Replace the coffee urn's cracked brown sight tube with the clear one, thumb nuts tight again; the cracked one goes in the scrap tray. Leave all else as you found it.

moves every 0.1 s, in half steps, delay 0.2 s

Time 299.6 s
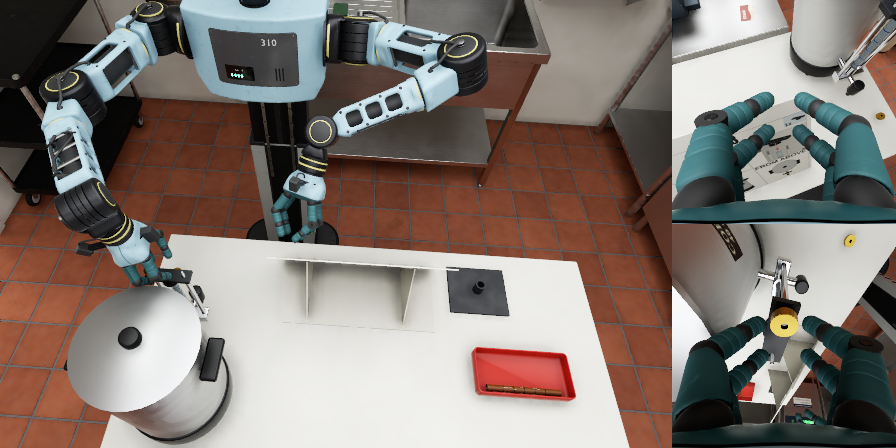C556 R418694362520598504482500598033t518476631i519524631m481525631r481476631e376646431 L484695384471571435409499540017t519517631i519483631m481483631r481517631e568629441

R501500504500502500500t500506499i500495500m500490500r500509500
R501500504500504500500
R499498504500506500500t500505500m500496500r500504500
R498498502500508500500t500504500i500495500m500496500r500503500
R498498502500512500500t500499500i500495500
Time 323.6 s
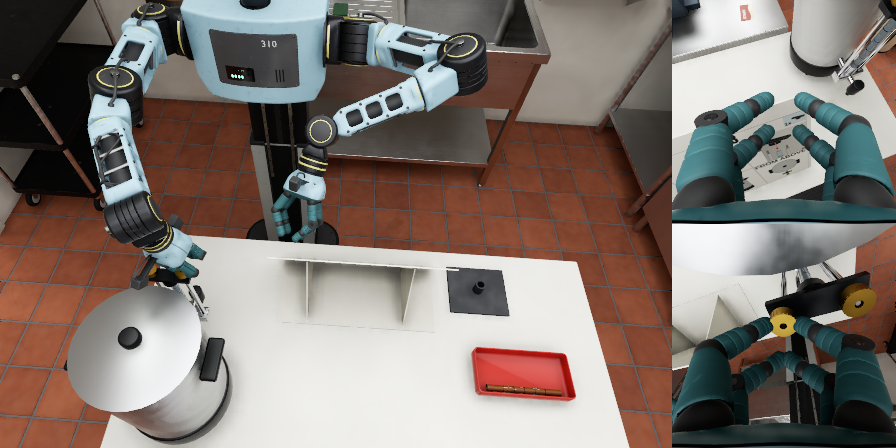C556 R431694364507598519407500537017t518483629i519516629m481504626r481496626e401640426 L484695384471571436409499540017t519517631i519483631m481483631r481517631e568630442

R493498505500458500500t500498500i500502500m500502500r500498500
R489498506498428500500t500496500i500503500m500503500r500496500
R484498504500396500500t500494500i500505500m500510501r500489501
R482498505500374500500t500493501i500506501m500513503r500487503
R482496503500362500500t500497501i500504501m500513504r500487503
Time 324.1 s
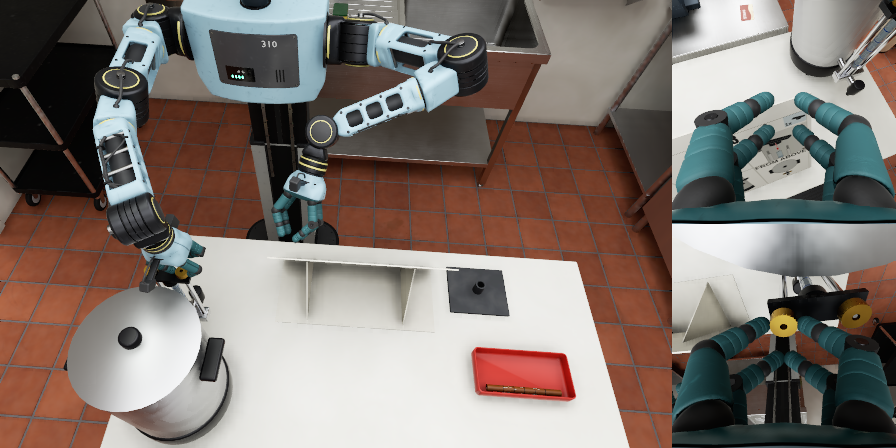C556 R430693364504598521402500519023t518480630i519519630m481508627r481493627e403641426 L484695384471571436409499540017t519517631i519483631m481483631r481517631e568630442

R482492499500358500500m500509503r500491503e496484501
R483484494500358500500r500494502
R484478490500358500500m500503501
R488478490500356500500
R492480487500356500500m500502500e462476504
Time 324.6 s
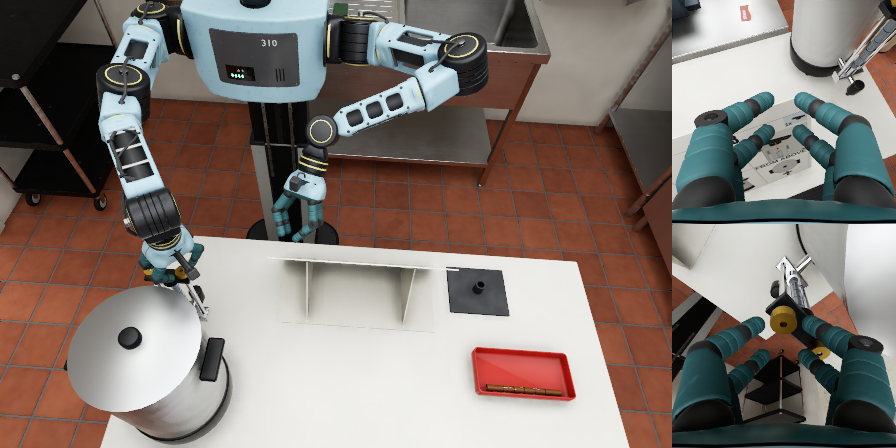C556 R427692363484598513435500424033t518475631i519524631m481523631r481477631e405639426 L484695384471571435409499541017t519517631i519483631m481483631r481517631e568629441

R496486486500356502500m500501500r500499500e460478506
R500492486502358502500e461484508
R504496487502356500500e456490506
R506498489502356500500e455496507
R509500491500356500500e453502507
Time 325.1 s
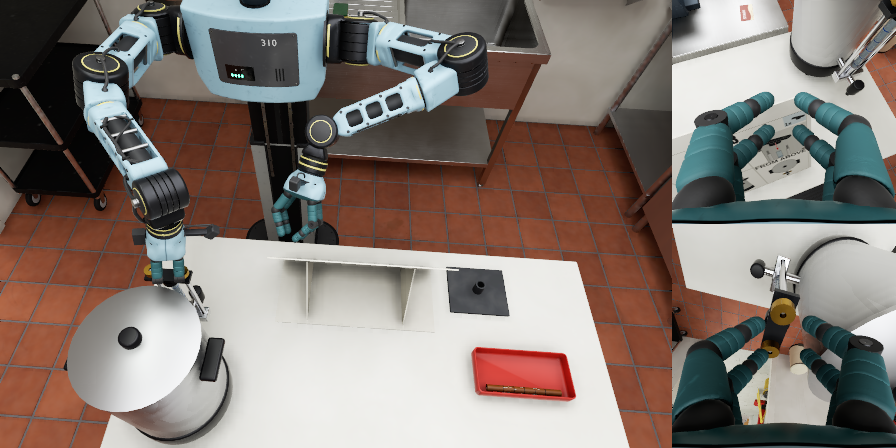C556 R426689359479598495522500402033t518475631i519524631m481524631r481476631e396634427 L484695384471571436409499541017t519517631i519483631m481483631r481517631e568630441

R513498492500358500500e459506508
R516498496500358500500e464510505
R516498500500356500500e468514505
R517500504500356500500e472518504
R515500508500356500500e480522501
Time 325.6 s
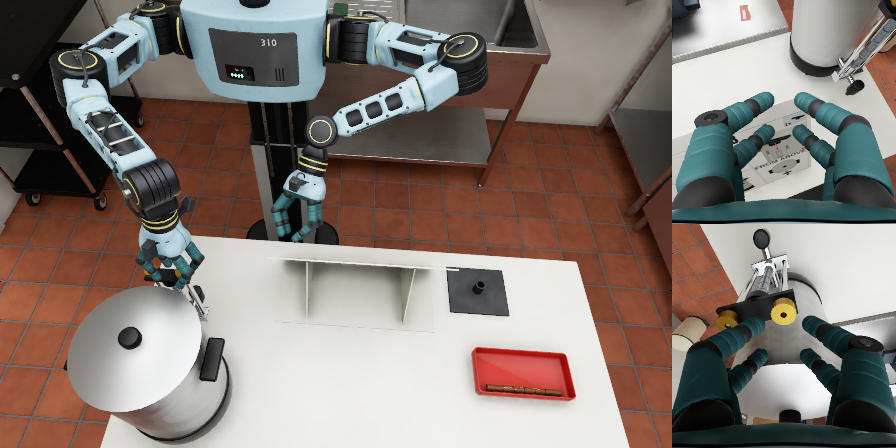C556 R428689356493598480595500468033t518475631i519524631m481524631r481475631e386633429 L484695384471571436409499541017t519517631i519483631m481483631r481517631e568629441

R516500510500356500500e490524499
R514500512500356500500e501524496
R513508516500356500500e511526492
R509514519500356500500e519530491
R505522521500356500500e530528487
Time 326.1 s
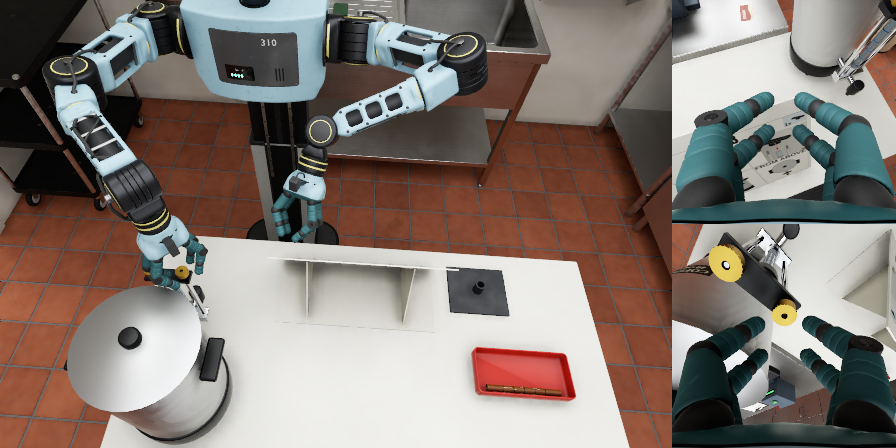C556 R432689357513598484576500565033t518475631i519524631m481524631r481475631e382637429 L484695384471571435409499540017t519517631i519483631m481483631r481517631e568629441

R503524520500364500500e539524488
R500518516500402498500
R499510510500446500500
hold
hold
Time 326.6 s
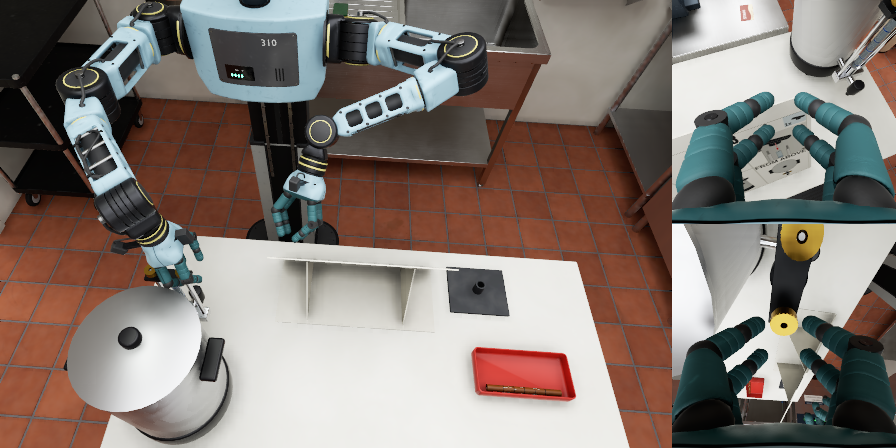C556 R434693361521598503486500599033t518475631i519524631m481524631r481475631e386642428 L484695384471571435409499540017t519517631i519483631m481483631r481517631e568629441

hold
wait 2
R499498504500502500500t500505500i500495500m500495500r500505500
R499498504500504500500t500510500
R499498504500506498500t500504500i500495500r500505500
R498498502500508498500t500504500i500495500m500495500r500505500
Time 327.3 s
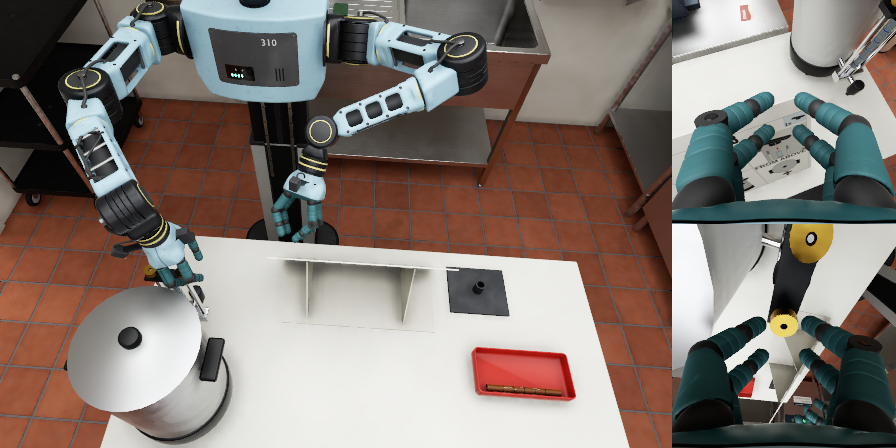C556 R434693361520598504482500598028t518478631i519522631m481522631r481477631e387642427 L484695384471571436409499540017t519517631i519483631m481483631r481517631e568629441

R498500502500512500500t500499500i500495500r500505500
R498500502500520500500t500507498i500489497m500490497r500511497
R500500498498542500500t500523489i500466481m500468482r500533481
R499500494498570500500t500536477i500452460m500455462r500545461
R497498490500604500500t500537475i500452457m500463465r500537465e479490507
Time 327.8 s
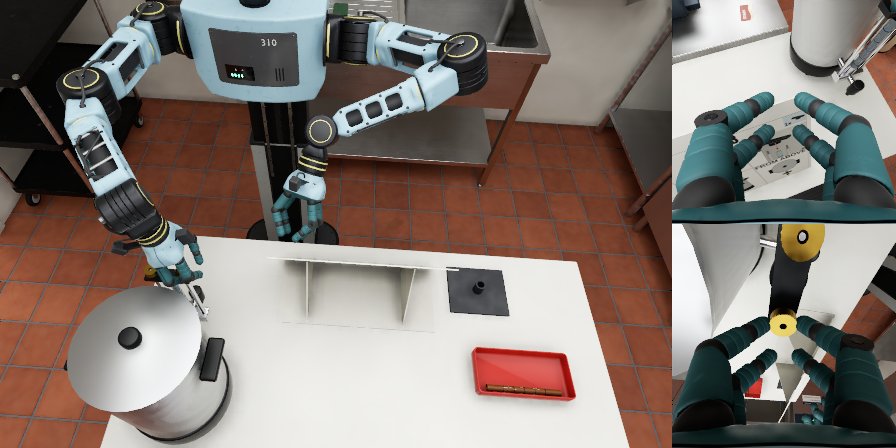C556 R434693361521598502491500600020t518482631i519517631m481513629r481488630e387642428 L484695384471571435409499540017t519517631i519483631m481483631r481517631e568629441

R492498487500630500500t501535478i500453460m500465470r500534470e479484509
R488498488500646500500t501534479i500453461m500466471r500533471e487478506
R486498490498652500500e495476505
R483498492498656498500t500533480i500454462m500467472r500532472
R479498497498656498500
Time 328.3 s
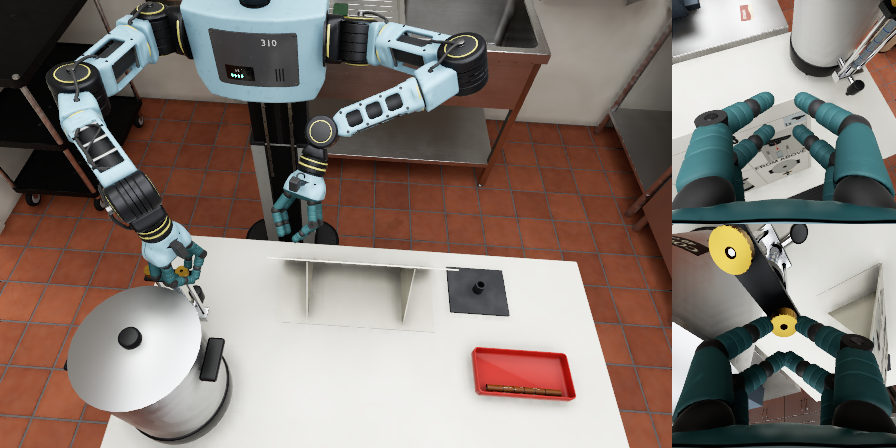C556 R433694357515598487565500576017t519484630i519517631m481505626r481496626e382640429 L484695384471571436409499540017t519517631i519483631m481483631r481517631e568629441

R478498501498656498500
R479498505500656500500t500532481i500454463m500468473r500532473e537484492
R479498509500656500500e545486491
R482498513500656500500e553492490
R485498518500656500500e555500490
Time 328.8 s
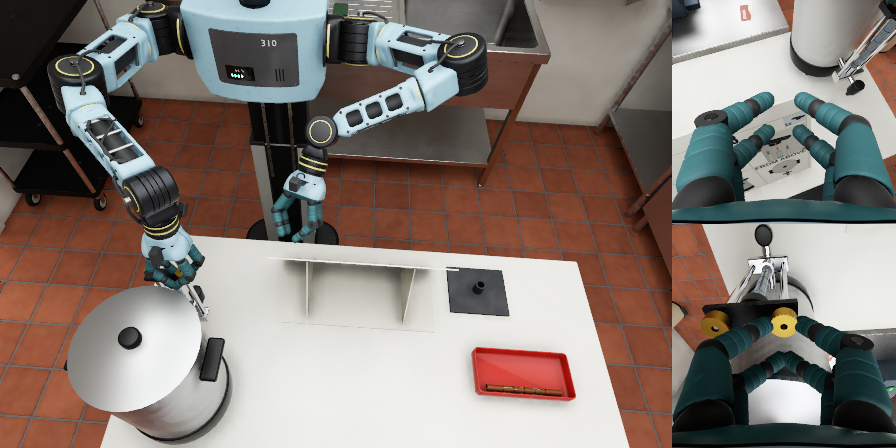C556 R429694356498598479599500486017t519484630i519517631m481505626r481496626e384636429 L484695384471571436409499540017t519517631i519483631m481483631r481517631e568629441

R487496520500656500500e559506489
R491496524500656502500e563510491
R496498525500656502500e562518493
R500498524498656502500e562520493
R504498524498656500500e556522494
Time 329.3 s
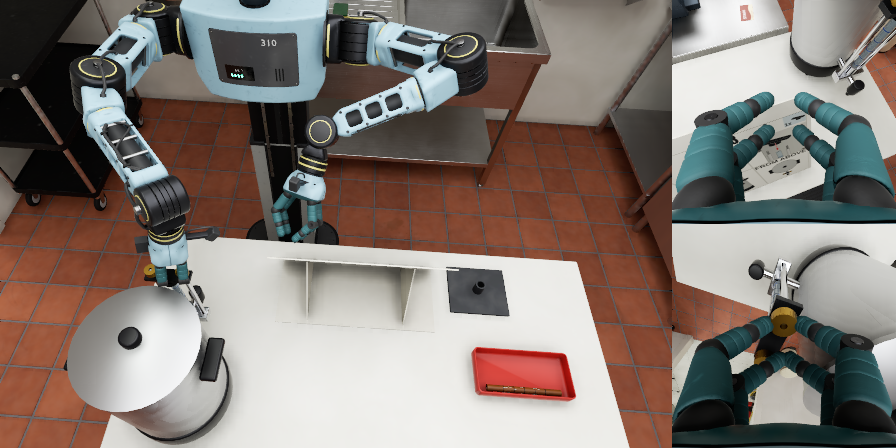C556 R425694359480598496520500402017t519484630i519517631m481505626r481496626e394635427 L484695384471571435409499540017t519517631i519483631m481483631r481517631e568629441

R507498521498656500500e554522496
R511498521500656500500
R515498516500656500500
R516498512500656500500
R517498508498656500500
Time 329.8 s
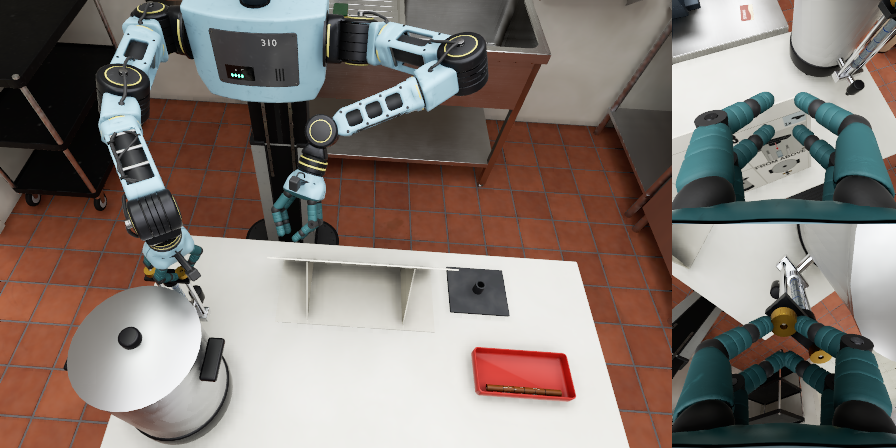C556 R427694363486598515428500430017t519484630i519517631m481505626r481496626e404639426 L484695384471571435409499540017t519517631i519483631m481483631r481517631e568630441

R517498506498648500500
R512498502498606498500e465496497
R505498503500558498500e480494501
R501498504500522498500
hold
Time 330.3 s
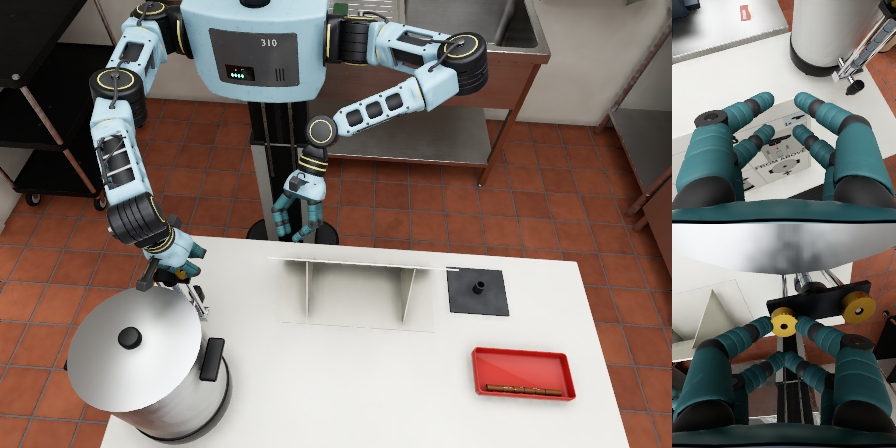C556 R431694364506598520405499532017t519484630i519517631m481505626r481496626e402641426 L484695384471571436409499541017t519517631i519483631m481483631r481517631e568629441

hold
hold
R497498505500494500500t500517493i501472486m500482489r500518489
R497498505500484500500t500501500i500501500m500499500r500499500
R493498505500458500500t500498500i500502500m500502500r500498500
R489498506498430500500t500496500i500504500m500504500r500497500
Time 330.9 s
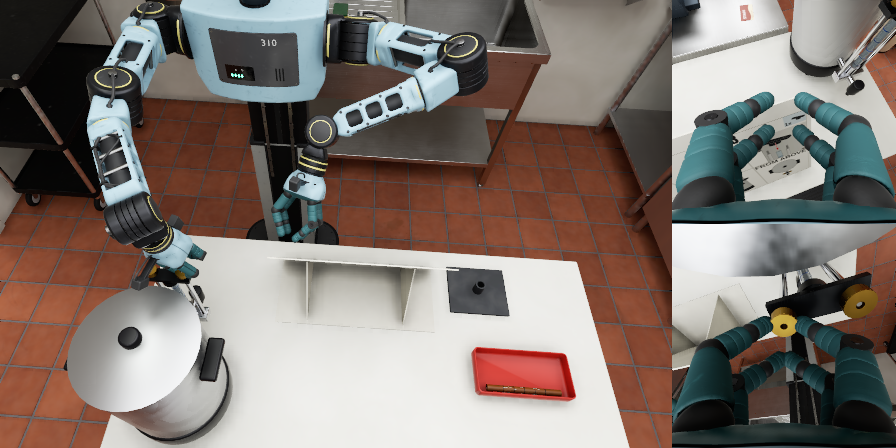C556 R431694364507598520407500537017t519484630i519517631m481505626r481496626e400640426 L484695384471571436409499540017t519517631i519483631m481483631r481517631e568629441

R485498506500398500500t500494500i500505500m500510502r500490502
R482498505500376500500t500493501i500505500m500512503r500487503
R480494503500364500500t500497501m500512504r500487504
R482490499500358500500m500509503r500491503e498486502
R483482494500356500500r500494502e486478502
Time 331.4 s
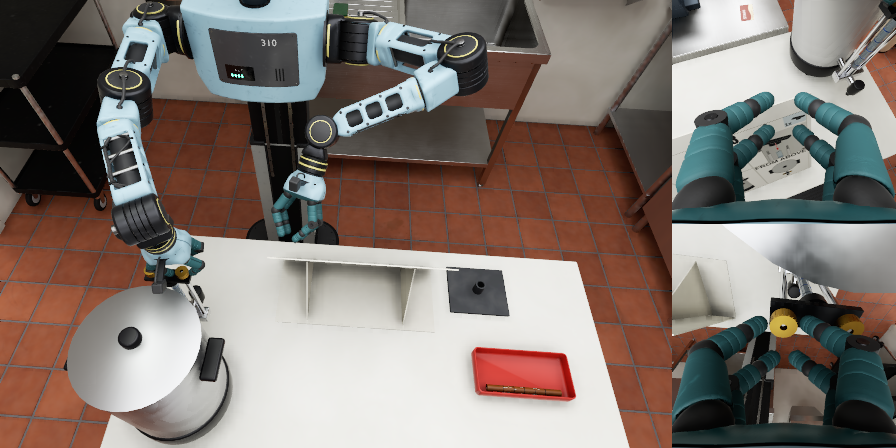C556 R429694364497598521401500485031t519476630i519523631m481514628r481486628e406641426 L484695384471571436409499540017t519517631i519483631m481483631r481517631e568629441

R485478492500356500500m500504501e478472501
R488478490500356500500
R492482487500356500500r500498500
R496488486500356502500m500501500
R498492486500356502500e456484506
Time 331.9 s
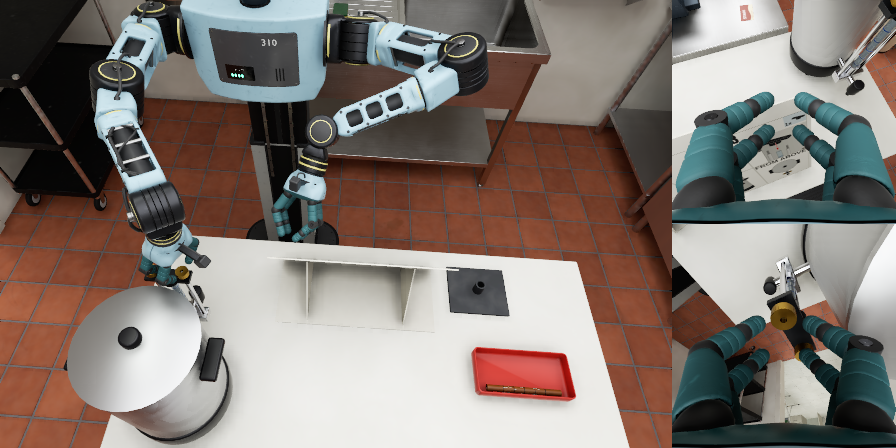C556 R426691362481598508461500408033t519476631i519525631m481524631r481477631e401636426 L484695384471571436409499541017t519517631i519483631m481483631r481517631e568629441

R502496488500358500500
R506498489502358500500
R511500490502358500500
R513500492500356500500e460506506
R516498496500356500500e463506508
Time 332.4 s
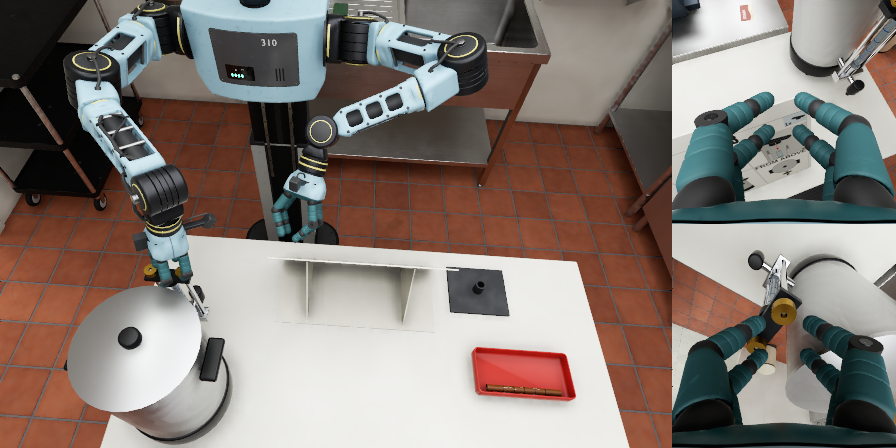C556 R426689358483598488559500419033t519476631i519525631m481525631r481475631e391633428 L484695384471571436409499541017t519517631i519483631m481483631r481517631e568629441

R516498500500356500500e467512507
R517498504500356500500e474516504
R517500506500356500500e484522500
R516498510500356500500e492520499
R514502514500356500500e501522496
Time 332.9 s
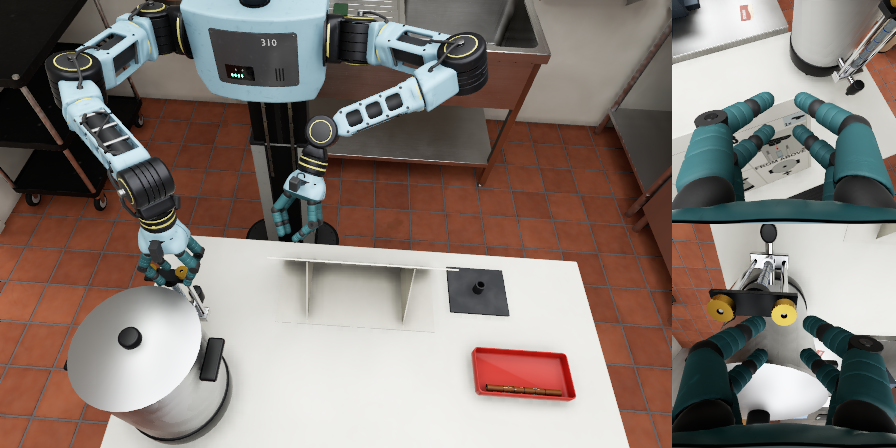C556 R430689356502598480600500509033t519476631i519525631m481525631r481475631e383635429 L484695384471571436409499541017t519517631i519483631m481483631r481517631e568629441

R513508516500356500500
R509516519500356500500
R505522519500356500500
R501524520500364500500
R500518516500402498500
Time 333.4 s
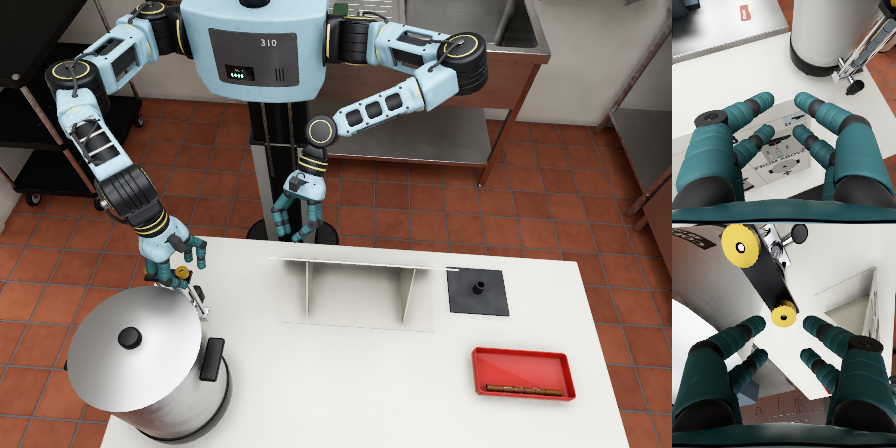C556 R433690358517598489553500585033t519476631i519525631m481525631r481475631e383639429 L484695384471571435409499540017t519517631i519483631m481483631r481517631e568629441

R500510512500446498500
Re512496496
hold
hold
hold
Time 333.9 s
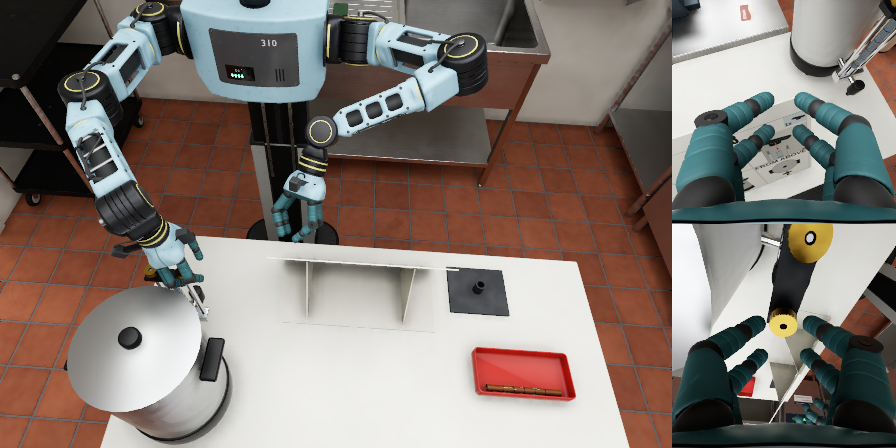C556 R434694361521598504482500598033t519476631i519525631m481525631r481475631e387643427 L484695384471571436409499540017t519517631i519483631m481483631r481517631e568630441

R498498502
Rt500505500i500495500m500495500r500505500
R498498502498504500500
R498498502t500505500i500495500m500495500r500505500
R498498502500506500500t500505500i500495500m500495500r500505500
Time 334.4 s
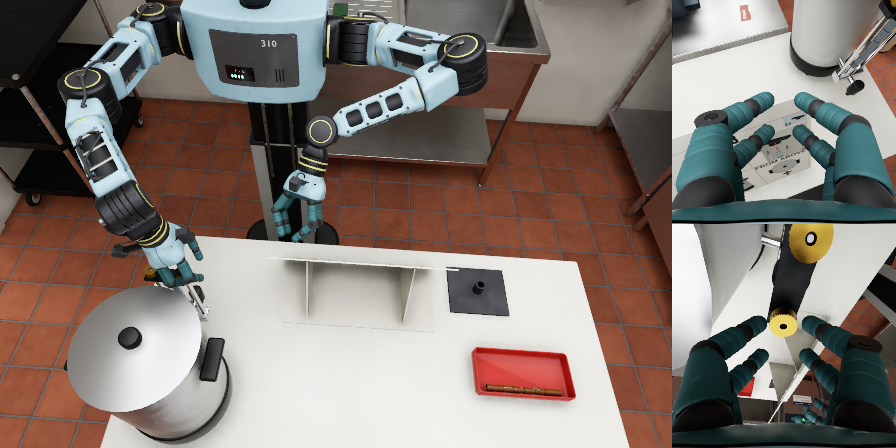C556 R434694361521598504481500598029t519478631i519523631m481523631r481477631e387642427 L484695384471571436409499540017t519517631i519483631m481483631r481517631e568630441

R498498502500510500500i500495500m500495500r500505500
R500498502500516500500t500508497i500487496m500487496r500513496
R500498498500532500500t499524488i500465480m500466480r500534480
R499498496500554500500t499534478i500452461m500456463r500544463
R497498492500586500500t500529482i500457468m500470476r500530476
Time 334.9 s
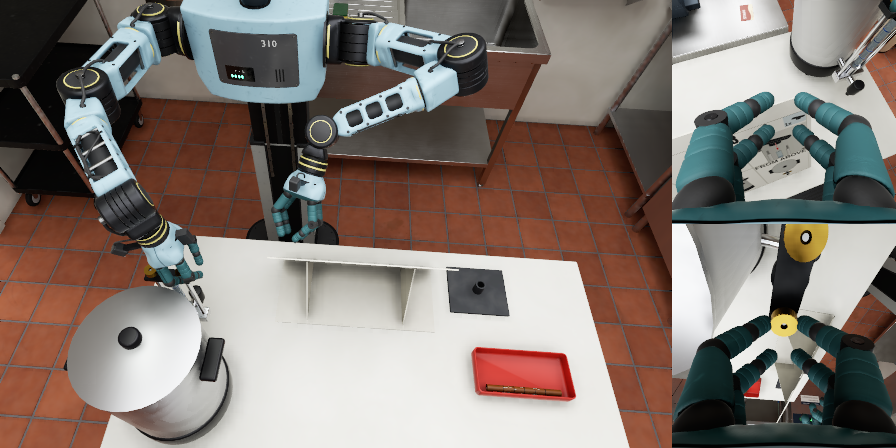C556 R434694361521598502489500599019t519483631i519518631m481511629r481489629e386642428 L484695384471571436409499540017t519517631i519483631m481483631r481517631e568630442

R494498489500616500500t501526486i500460473m500475481r500525482
R490496489498640500500t501524487i500461475m500476483r500524483e477484507
R488496490498650500500e487480506
R484496490498656500500e499476504
R481496495500656498500e510476501
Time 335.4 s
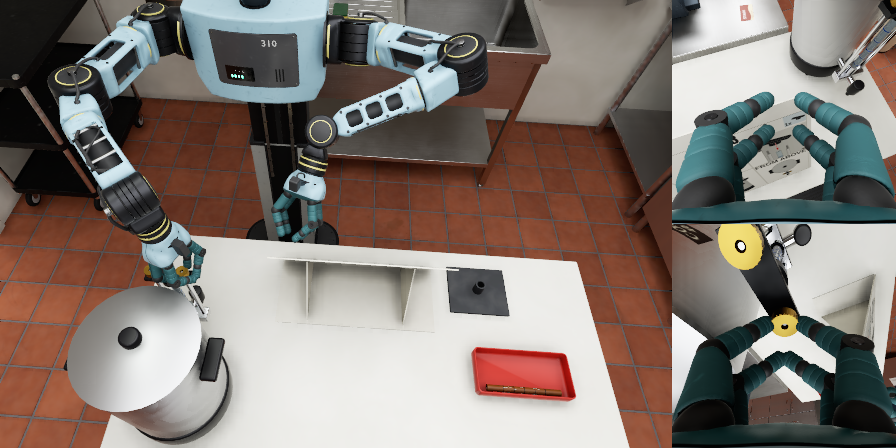C556 R433694358517598488557500582017t519484630i519517631m481505626r481495626e382641429 L484695384471571435409499541017t519517631i519483631m481483631r481517631e568630442

R480496499500656498500t499525487i500460473m500475482r500525482e523480494
R480496503500656500500e535482493
R479498507500656500500e543486490
R481496511498656500500e549490489
R482496513498656500500e553494490
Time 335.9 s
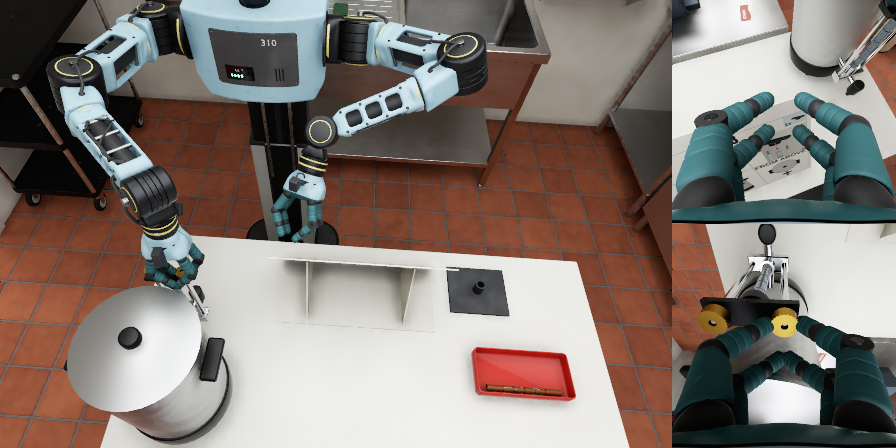C556 R429694356497598480599500486017t518484630i519517631m481505626r481495626e383637429 L484695384471571436409499540017t519517631i519483631m481483631r481517631e568629441

R484496516498656500500
R489496520500656500500
R493496521500658500500
R497498523500658500500
R501498522500656500500t501526486i499460472m500474481r500526481
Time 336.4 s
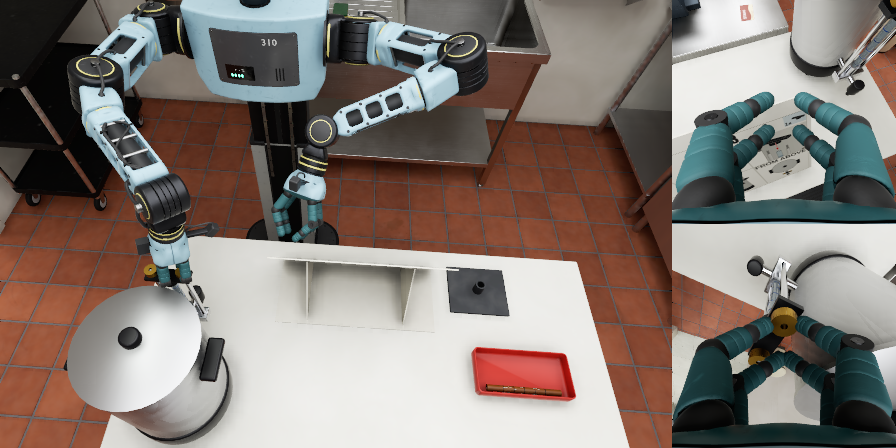C556 R426694359481598493531500405017t518484630i519517631m481505626r481495626e393636427 L484695384471571435409499540017t519517631i519483631m481483631r481517631e568629441

R505496521500656500500t501527485i499460472m500474480r500526480e560518497
R509496521500656500500t500528485i499459471m500473479r500527479e556516498
R513496516498656500500t500529484i499458470m500472478r500528478
R514498514498656500500i499458469m500471477
R516498510498656500500i499458469
